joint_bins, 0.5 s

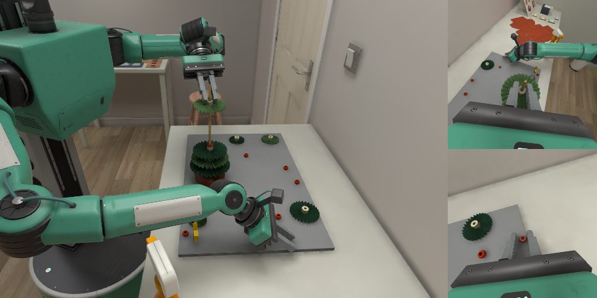R joints 72 33 -83 74 -134 41 42, 850 -182 31, 74 20 -65, 26 -97 -1, 22. L joints 87 37 -69 118 -106 63 28, 571 3 290, 44 -63 -64, -82 -58 0, 16. Torso joints 546. Base. Camera 829 -668 591, -25 80 -55, 95 32 2

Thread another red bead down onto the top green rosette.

131 128 123 128 128 126 131 37 96 134 109 135 88 105 132 36 128 128 128 128
